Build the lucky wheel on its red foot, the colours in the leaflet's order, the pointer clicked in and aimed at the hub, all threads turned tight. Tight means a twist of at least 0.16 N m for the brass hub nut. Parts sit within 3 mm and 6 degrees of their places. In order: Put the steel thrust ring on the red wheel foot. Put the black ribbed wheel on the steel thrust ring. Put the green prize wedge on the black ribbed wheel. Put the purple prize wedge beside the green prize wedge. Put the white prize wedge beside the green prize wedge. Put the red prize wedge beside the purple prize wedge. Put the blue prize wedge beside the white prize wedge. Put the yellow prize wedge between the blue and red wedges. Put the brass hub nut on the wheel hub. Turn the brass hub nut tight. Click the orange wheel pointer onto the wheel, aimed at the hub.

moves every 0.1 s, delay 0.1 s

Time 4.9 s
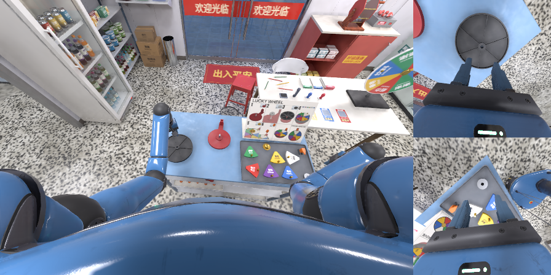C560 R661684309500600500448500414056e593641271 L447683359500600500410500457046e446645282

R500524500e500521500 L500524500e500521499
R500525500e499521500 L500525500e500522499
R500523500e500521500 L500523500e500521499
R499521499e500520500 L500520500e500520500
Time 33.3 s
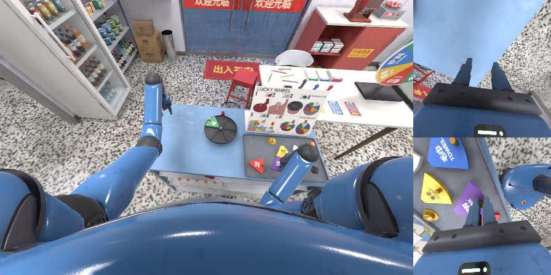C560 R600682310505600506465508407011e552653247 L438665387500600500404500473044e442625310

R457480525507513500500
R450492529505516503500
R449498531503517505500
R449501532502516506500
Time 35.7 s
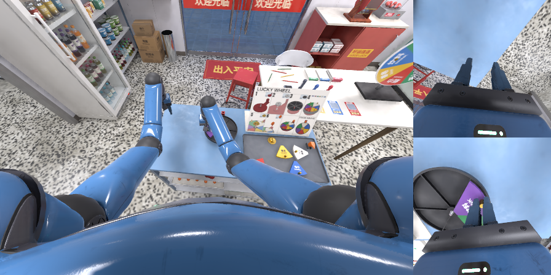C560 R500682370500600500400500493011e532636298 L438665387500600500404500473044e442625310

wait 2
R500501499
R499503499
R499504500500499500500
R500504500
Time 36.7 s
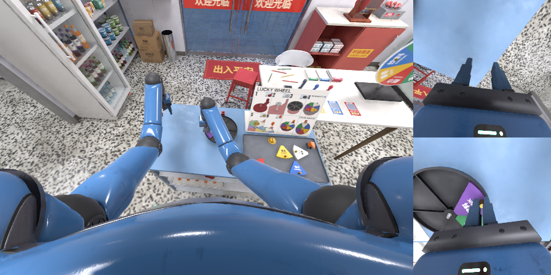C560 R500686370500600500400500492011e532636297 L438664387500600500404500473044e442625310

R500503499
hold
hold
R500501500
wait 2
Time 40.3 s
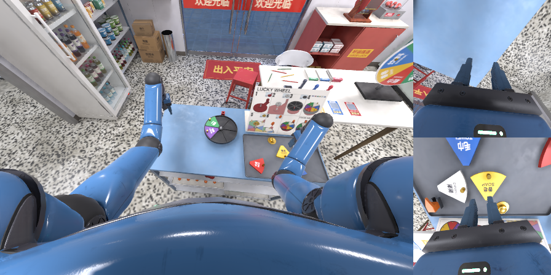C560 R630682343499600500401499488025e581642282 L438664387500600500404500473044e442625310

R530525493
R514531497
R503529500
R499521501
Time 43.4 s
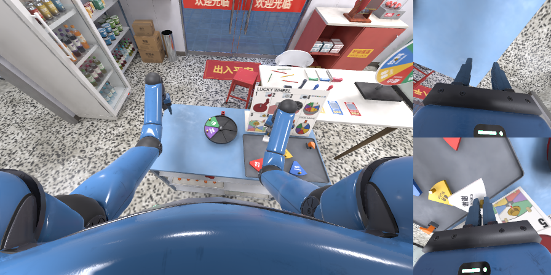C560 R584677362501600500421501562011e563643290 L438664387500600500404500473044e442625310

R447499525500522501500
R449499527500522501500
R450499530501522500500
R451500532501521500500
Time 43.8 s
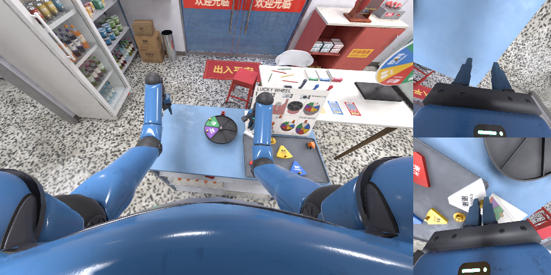C560 R561677373500600499446501584011e555638298 L438664387500600500404500473044e442625310

R452500535500521500500
R455499537500520501500
R457499538501519501500
R461500536501517500500
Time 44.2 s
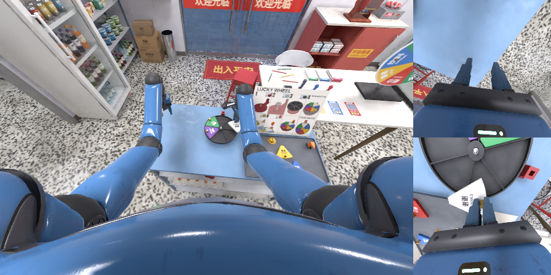C560 R541677389500600499475501597011e547627312 L438665387500600500404500473044e442625310

R466501532501515500500
R475505524501511501500
R486512513501507501500
R494513506501503500500
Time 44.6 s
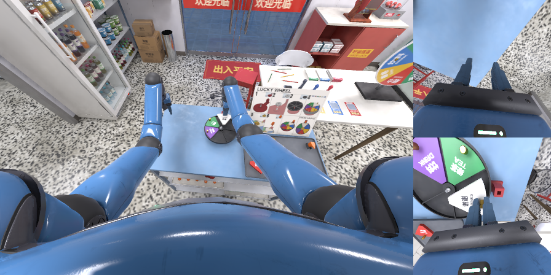C560 R527679400500600499495501600011e541613323 L438665387500600500404500473044e442625310

R499509502
R501504501
hold
hold
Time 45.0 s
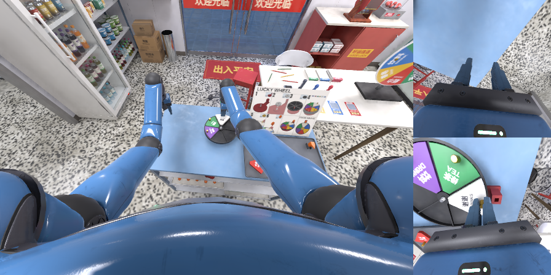C560 R526683402500600500496500600011e540612324 L438665387500600500404500473044e442625310

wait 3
R501500499
R502502498
R502504498
R501504499
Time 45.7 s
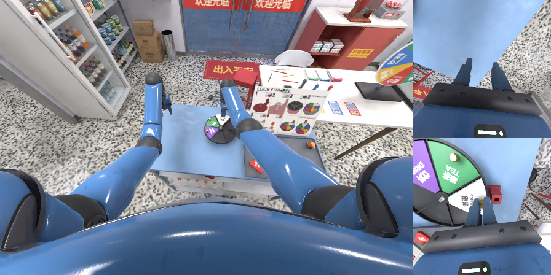C560 R527684401500600500496500600011e540612323 L438665387500600500404500473044e442625310

R500504500
R500504500
R500504500
R500505499
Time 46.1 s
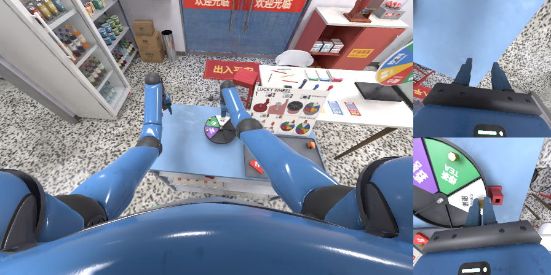C560 R527686401500600500496500600011e540612324 L438665387500600500404500473044e442625310

R500503499
hold
hold
R500501500500500500514
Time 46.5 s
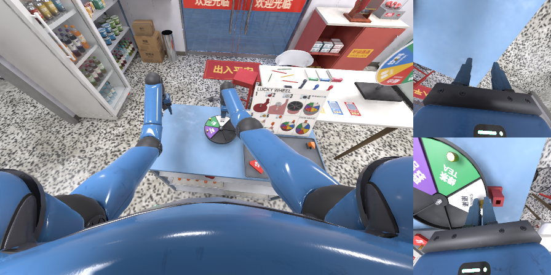C560 R527687401500600500496500600011e540611324 L438665387500600500404500473044e442625310

hold
hold
hold
R500499500
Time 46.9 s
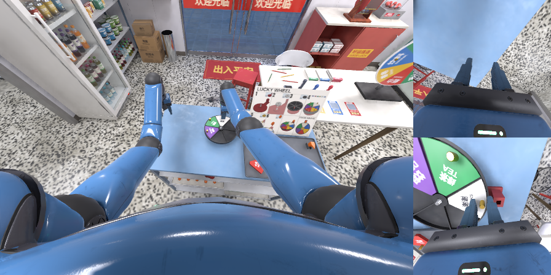C560 R527687401500600500496500600025e540611324 L438665387500600500404500473044e442625310

hold
R501493499
R502483497500499500500
R507482489500495501500
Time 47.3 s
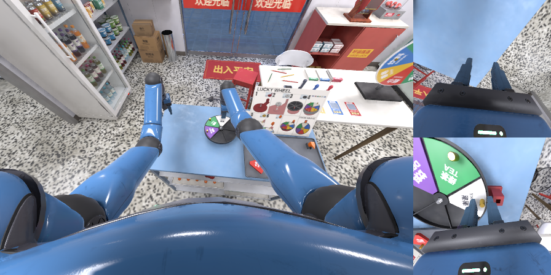C560 R527683401500600500496500600025e541614323 L438665387500600500404500473044e442625310

R516489476500490500500
R522496466500486500500
R527499458500482500500
R532500451499478500500
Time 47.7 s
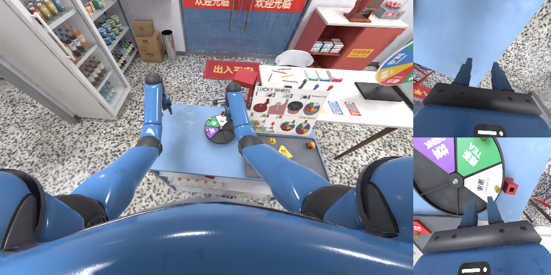C560 R536680388500600501476499597025e546630308 L438665387500600500404500473044e442625310

R534501448499477500500
R534501448499477500500
R533501448500477499500
R533501449501477499500
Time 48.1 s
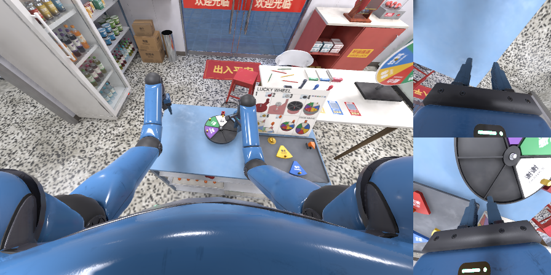C560 R551680365500600501444499583025e553644288 L438665387500600500404500473044e442625310

R534501449502477499500
R534500448504477498500
R534500448504478497500
R533501448502478497500
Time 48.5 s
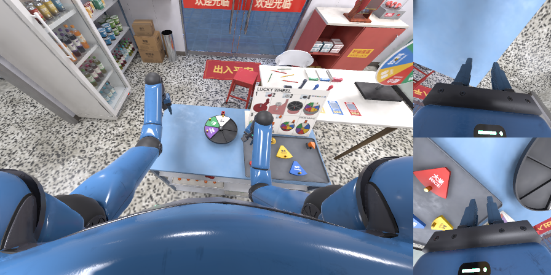C560 R566680343501600507419496559025e556651265 L438664387500600500404500473044e442625310

R533501449500477496500
R533502450499478496500
R528511458496481499500
R522522467492485501500
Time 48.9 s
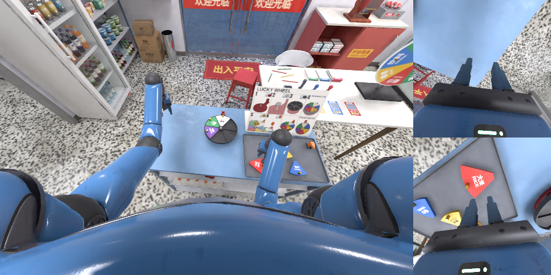C560 R579682323501600507405499531025e553653249 L438664387500600500404500473044e442625310

R513530481493491501500
R505533494496497500500
R501527499
R500517500
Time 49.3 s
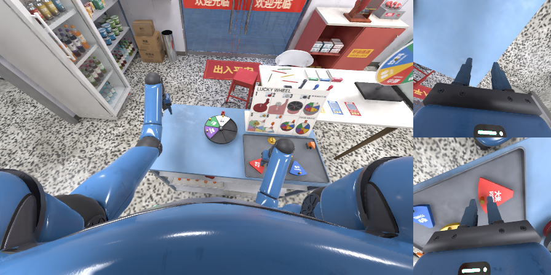C560 R583695318500600500403500523025e552653246 L438665387500600500404500473044e442625310

R500508500
R500502499
hold
hold
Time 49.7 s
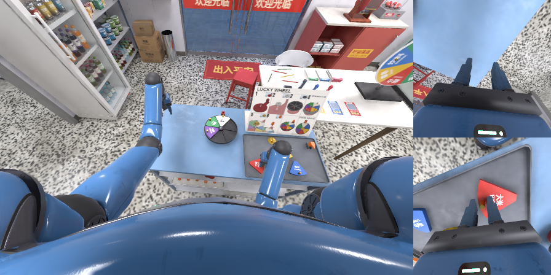C560 R583697318500600500403500523025e552653245 L438664387500600500404500473044e442625310

R500500500500500500475
hold
hold
R500499500
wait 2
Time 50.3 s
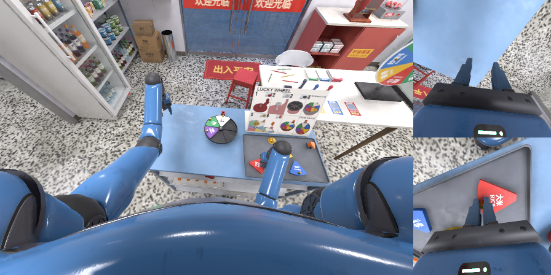C560 R583697318500600500403500523011e552653245 L438664387500600500404500473044e442625310

R500498500
R500489500
R499478500501500500500
R496465502504502499500
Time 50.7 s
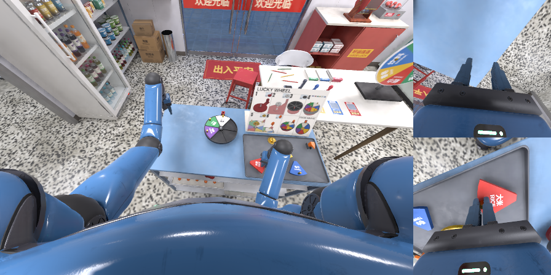C560 R583692318500600501403500523011e552653246 L438665387500600500404500473044e442625310

R491457504508505498500
R477464512509515499500
R462478520507525502500
R454489526505530505500
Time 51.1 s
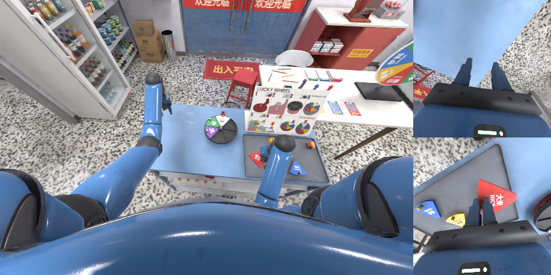C560 R573678323503599512410498544011e553653246 L438664388500600500404500473044e442625310

R451496529503532507500
R450500530501533507500
R450501530500533507500
R449500529499533508500
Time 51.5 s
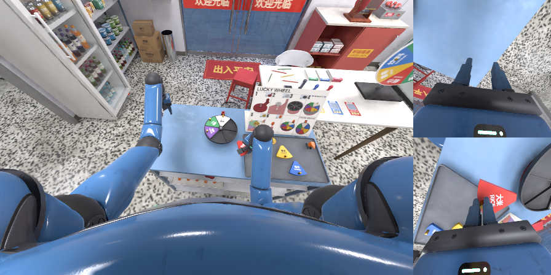C560 R551677335501599513442490581011e553652255 L438665387500600500404500473044e442625310

R449500529499533507500
R450500529498532506500
R452500528497532505500
R457501526495529503500
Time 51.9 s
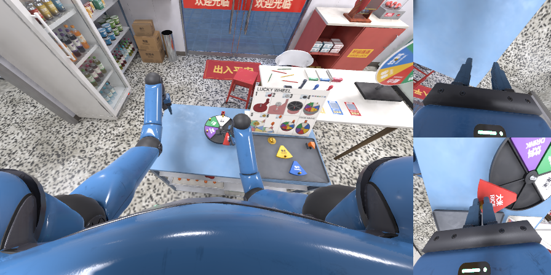C560 R530677348498600510488490599011e548650271 L438664387500600500404500473044e442625310

R463504522494524501500
R475510515494516500500
R487515507495509500500
R496512502497504500500
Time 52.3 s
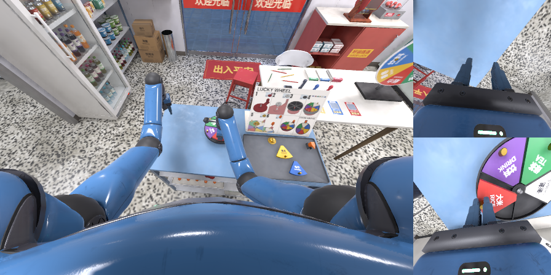C560 R518681354500600501514499599011e543646281 L438665387500600500404500473044e442625309

R499507500
hold
hold
hold
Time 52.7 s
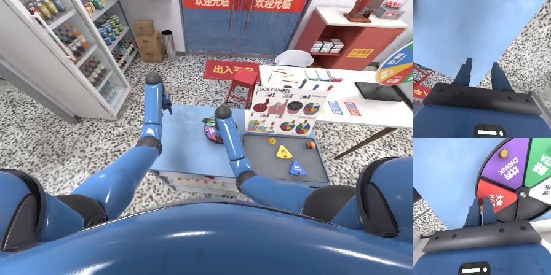C560 R518683355500600500515500599011e542646282 L438664387500600500404500473044e442625310

hold
R501500500
hold
hold
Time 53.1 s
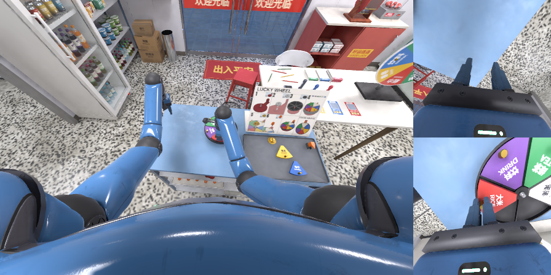C560 R518683355500600500515500599011e543646282 L438665387500600500404500473044e442625310

hold
R499500500
R498500500500501500500
R498502500
R499504500
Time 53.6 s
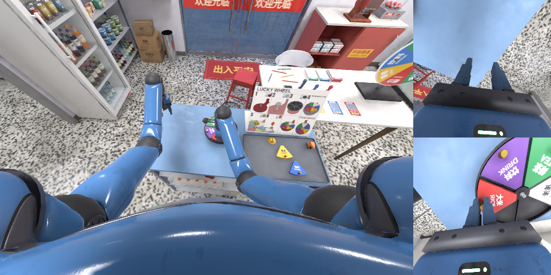C560 R518683355500600500516500599011e542646282 L438665387500600500404500473044e442625310

R500505500
R500505499
R500505499
R500505500
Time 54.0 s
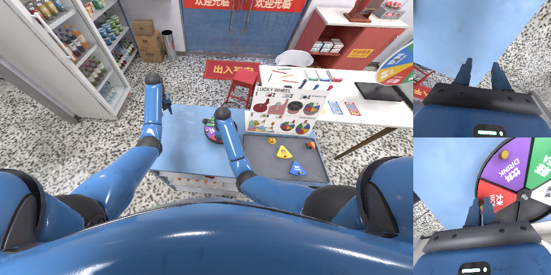C560 R517686355500600500516500599011e543646281 L438665387500600500404500473044e442625310

R500504500
hold
hold
R500500500500500500514
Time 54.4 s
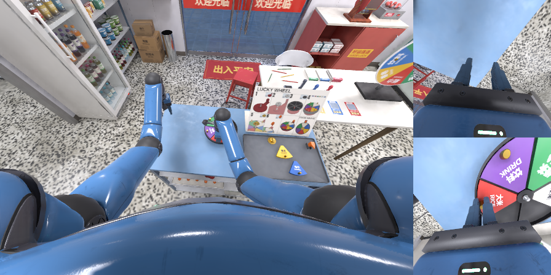C560 R517687355500600500516500599011e543646281 L438665387500600500404500473044e442625310

hold
hold
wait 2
R501500499
R501495499
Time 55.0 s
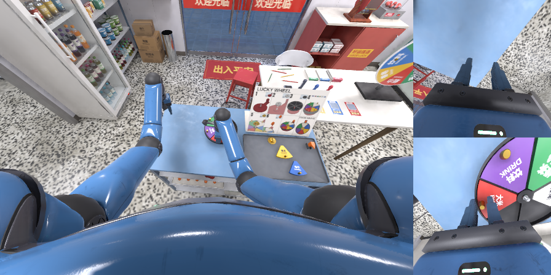C560 R517687355500600500516500599025e543646281 L438665387500600500404500473044e442625310

R502484499
R512480495501500500500
R531488486503500500500
R546496479504500501500
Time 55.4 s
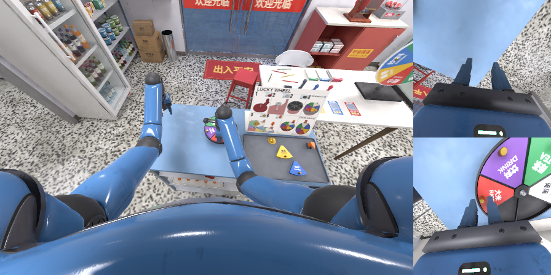C560 R522681353500600501516499599025e545648278 L438665387500600500404500473044e442625310

R553498477504500501500
R555499476503500500500
R555500476502500498500
R554501476502500498500
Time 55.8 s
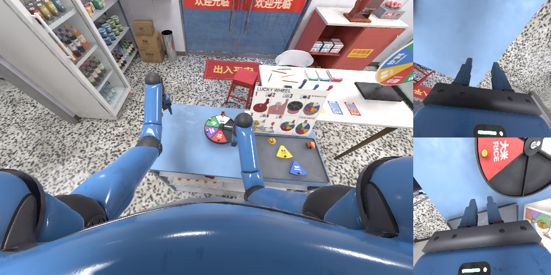C560 R544680343499600507516493598025e552652264 L438664387500600500404500473044e442625310

R554501476501500498500
R554500476500500498500
R555500477500500497500
R556500477
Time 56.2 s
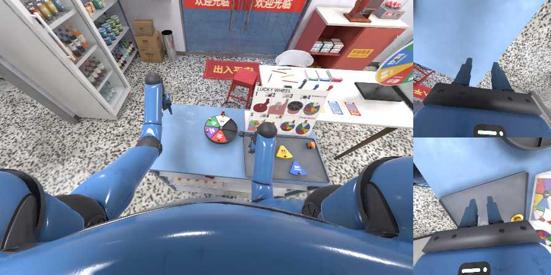C560 R568680333500600509516491598025e555652255 L438665387500600500404500473044e442625310

R556500476499500497500
R555500476
R555500477498500498500
R555500477498500498500
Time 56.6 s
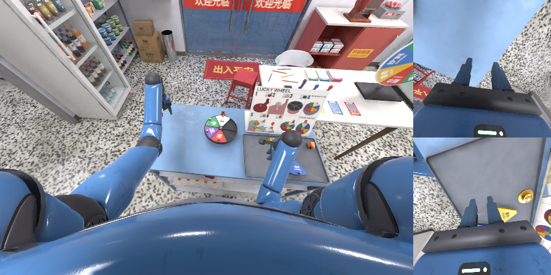C560 R592680323503600508515491598025e556653254 L438664387500600500404500473044e442625310

R556500477498500498500
R556501477498500498500
R555501477498500499500
R551506478497500500500
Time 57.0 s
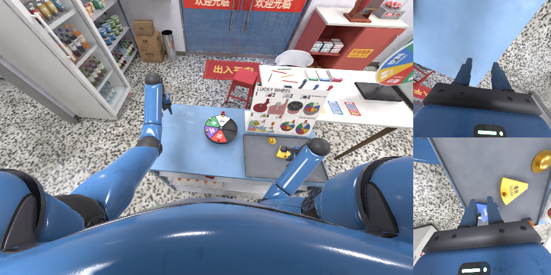C560 R617681313504600506515493599025e563652258 L438665387500600500404500473044e442625310

R542516483495500503500
R529526489495500504500
R514531495
R503529499
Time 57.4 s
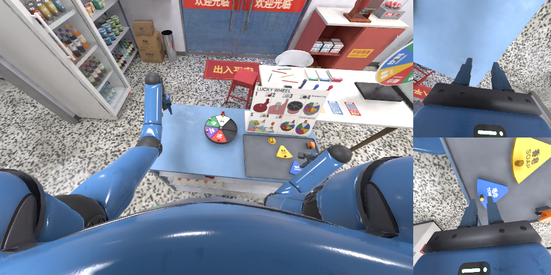C560 R632689307500600501515499599025e569650261 L438664387500600500404500473044e442625310

R499521500
R500511500
R500504500
hold
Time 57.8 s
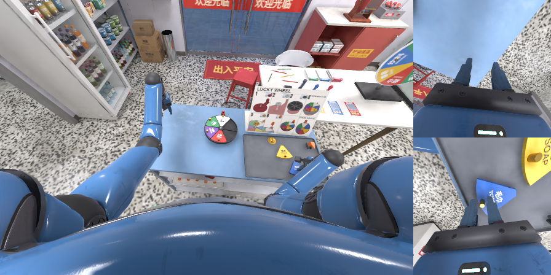C560 R633697307500600500515500599025e569651260 L438665387500600500404500473044e442625310

hold
R500500500
hold
R500500499500500500475
hold
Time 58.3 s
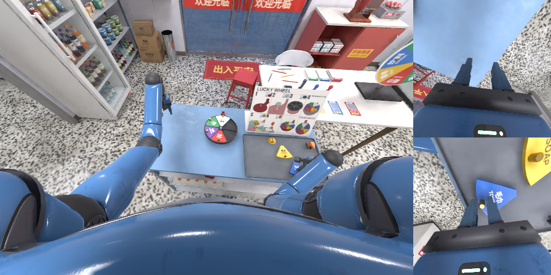C560 R632697307500600500515499599025e568651260 L438665387500600500404500473044e442625310

hold
hold
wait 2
R500498500
R500489500
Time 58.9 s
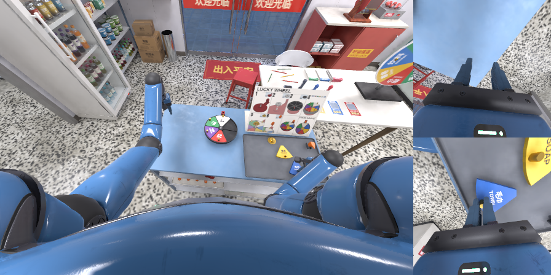C560 R632697307500600500515500599010e568651260 L438664387500600500404500473044e442625310

R500477501
R496464503502498497500
R491455507504495494500
R478463518504486494500
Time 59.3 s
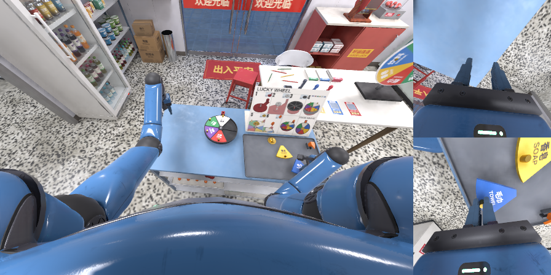C560 R631685308504600503513497599010e568651260 L438664387500600500404500473044e442625310

R465478531503478495500
R458491538502473497500
R456498540500471499500
R456500541499471500500
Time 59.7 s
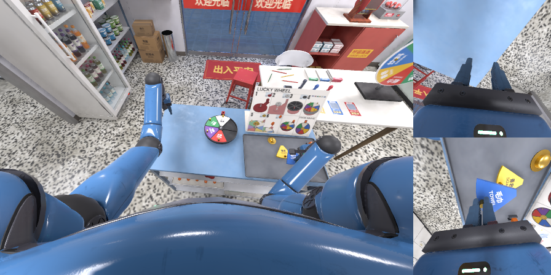C560 R616677321508599509479493598010e564651261 L438664387500600500404500473044e442625310

R456500541499471500500
R456500540499471500500
R456500540499471500500
R456500541498471501500
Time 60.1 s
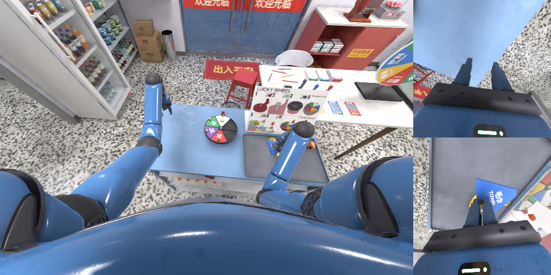C560 R597677338505599509439496580010e562650268 L438664387500600500404500473044e442625310

R455500541497471501500
R455500542497471501500
R456500541496471501500
R456500541495471501500
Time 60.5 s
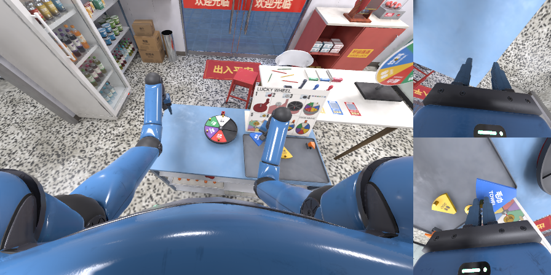C560 R577677356501600505411499546010e560646282 L438664387500600500404500473044e442625310

R456499541495471501500
R456499541497471500500
R458500539500472500500
R461501535501475501500
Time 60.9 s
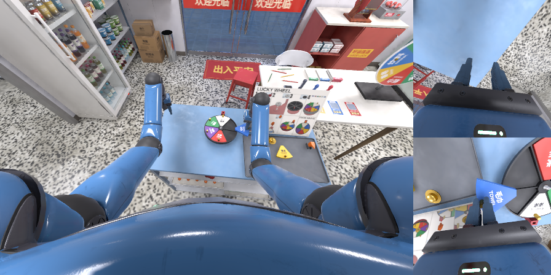C560 R558677374501600499400501504010e554638299 L438665387500600500404500473044e442625310

R467502530501479501500
R478508520501485500500
R489514510501492500500
R496513504
